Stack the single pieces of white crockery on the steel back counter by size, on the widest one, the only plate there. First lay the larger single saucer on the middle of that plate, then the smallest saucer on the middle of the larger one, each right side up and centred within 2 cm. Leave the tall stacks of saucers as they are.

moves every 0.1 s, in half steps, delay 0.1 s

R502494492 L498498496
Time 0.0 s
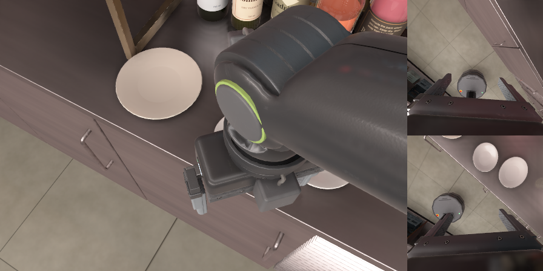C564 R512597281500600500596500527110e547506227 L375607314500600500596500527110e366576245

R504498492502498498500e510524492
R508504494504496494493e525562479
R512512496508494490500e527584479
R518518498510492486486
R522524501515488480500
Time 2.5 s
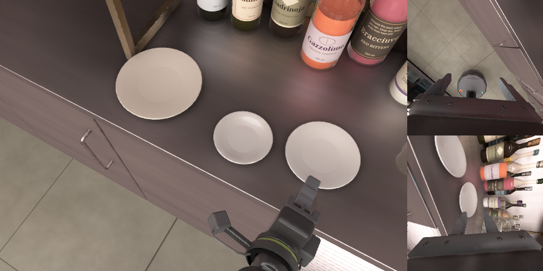C564 R540638294550538578523407531037e531593184 L375607314500600500596500527110e366576245

R510528508504494492500
R504516506
hold
hold
R500498496
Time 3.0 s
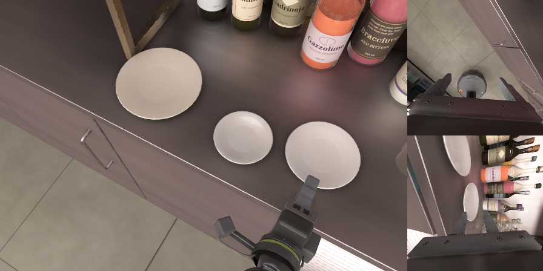C564 R541643297549533581517406528037e526597185 L375607314500600500596500527110e366576245

R500498496
hold
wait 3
R498496496
R498494496
R498496496
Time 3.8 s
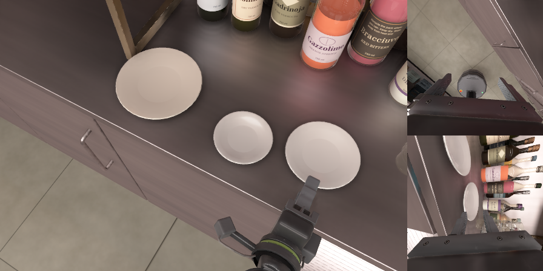C564 R541643296549533581517406528037e526597185 L375607314500600500596500527110e366576245

R498498496502500500500
R498498498
hold
R502504504
R506514510
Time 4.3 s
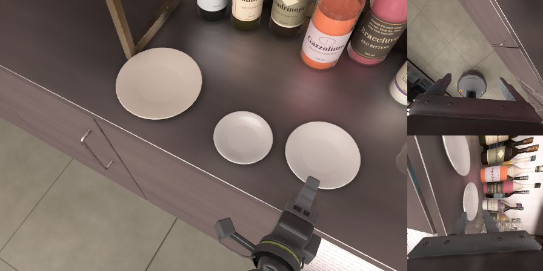C564 R541643296549532581517405528037e526597184 L375607314500600500596500527110e366576245

R508524518
R511530526
R513524528
R513512524
R513504520
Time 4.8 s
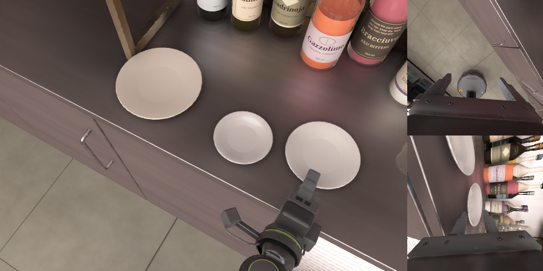C564 R544650302549532581517405528037e523601191 L375607314500600500596500527110e366576245

R512502516
R508500510
hold
hold
hold
